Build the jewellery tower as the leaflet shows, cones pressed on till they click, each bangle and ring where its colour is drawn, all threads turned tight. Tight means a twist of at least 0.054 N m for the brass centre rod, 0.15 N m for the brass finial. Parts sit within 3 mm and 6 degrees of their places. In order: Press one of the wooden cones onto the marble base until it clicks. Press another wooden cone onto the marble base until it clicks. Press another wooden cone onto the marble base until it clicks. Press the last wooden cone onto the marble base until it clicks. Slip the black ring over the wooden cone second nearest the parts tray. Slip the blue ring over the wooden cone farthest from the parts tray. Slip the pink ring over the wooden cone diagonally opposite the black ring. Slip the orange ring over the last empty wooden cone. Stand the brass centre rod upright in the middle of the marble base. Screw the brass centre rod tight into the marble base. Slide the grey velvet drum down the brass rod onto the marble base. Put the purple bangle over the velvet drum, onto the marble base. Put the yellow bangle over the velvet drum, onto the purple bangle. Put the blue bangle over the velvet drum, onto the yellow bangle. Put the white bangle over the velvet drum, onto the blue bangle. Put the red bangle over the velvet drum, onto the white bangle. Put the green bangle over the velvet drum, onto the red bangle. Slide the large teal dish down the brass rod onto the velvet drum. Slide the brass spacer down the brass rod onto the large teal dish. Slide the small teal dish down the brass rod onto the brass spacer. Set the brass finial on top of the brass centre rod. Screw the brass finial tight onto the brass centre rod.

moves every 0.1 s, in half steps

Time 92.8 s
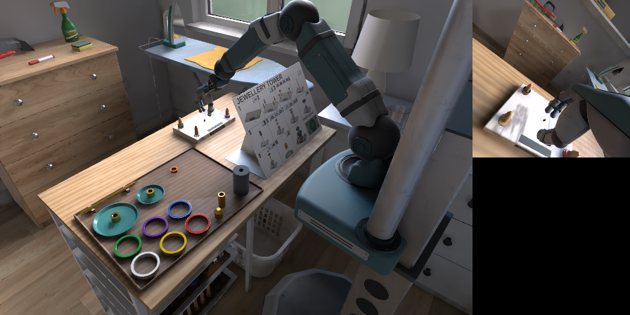C538 R469652520500600499432500573033t515523624i524571625m507571625e542548451

R437502402500480500500
R441502400500480500500
R446504397500480500500
R449506395500480500500
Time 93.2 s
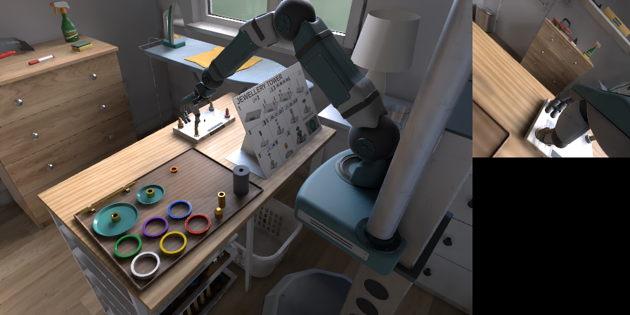C538 R458652500500600500422500563033t515523624i524571625m507571625e537546443

R453508394500480500500
R460512393500480500500
R463514391500480500500
R469518389500480500500
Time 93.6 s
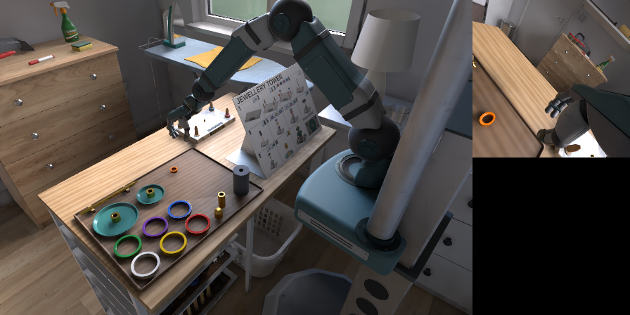C538 R450655478500600500414500551033t515523624i524571625m507571625e534543435

R475524390500480500500
R481528400500482500500
R487532418499486498500
R494530442499490498500
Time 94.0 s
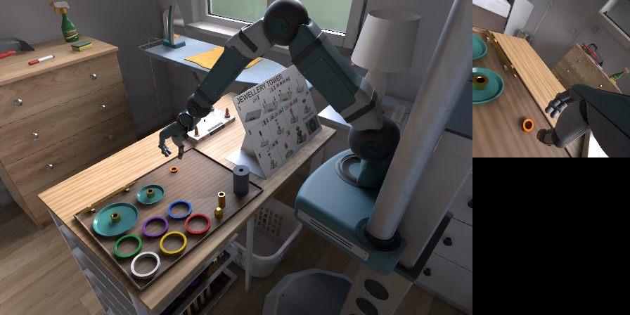C538 R447661460501600500408500540033t515523624i524571625m507571625e531543428

R496524467
R497514485
R498508494
hold
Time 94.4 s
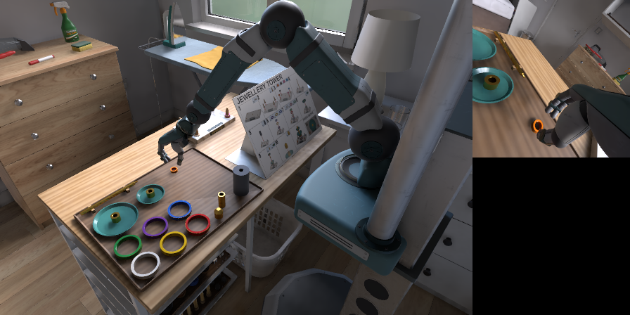C538 R447664457500600500408500539033t515523624i524571625m507571625e529545427

hold
hold
R500510500
R498524501
R498534501
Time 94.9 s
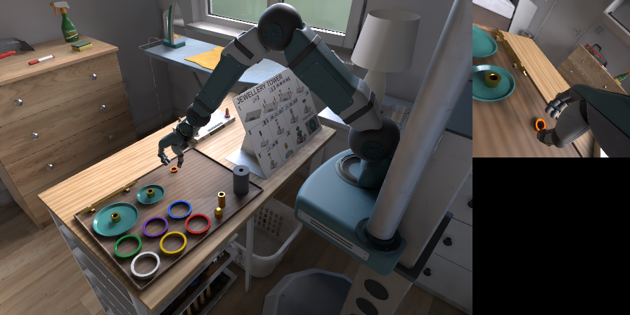C538 R447667457501600500408501539033t515523624i524571625m507571625e527546427

R498536501501500502500
R500528500
R502520499
hold
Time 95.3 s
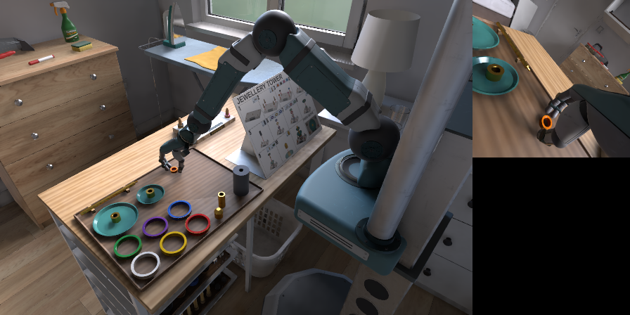C538 R447672457500600500408500539033t515523624i524571625m507571625e525550428

hold
hold
Rt500505500i500495500m500495500
R501500502
Rt500505500i500495500m500495500
